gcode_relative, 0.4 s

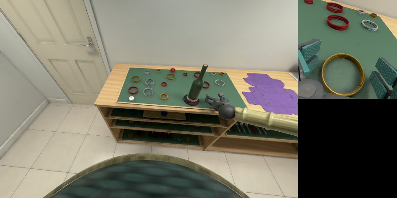R 749 -440 44, 87 -15 -46, -17 -99 -1, 104. Base. Camera 129 6 685, 67 6 -74, 8 -100 0

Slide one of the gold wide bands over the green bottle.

G91 G1 X-0.2 Y-0.2 Z-0.5 A0.0 B0.0 C0.0 S83.7
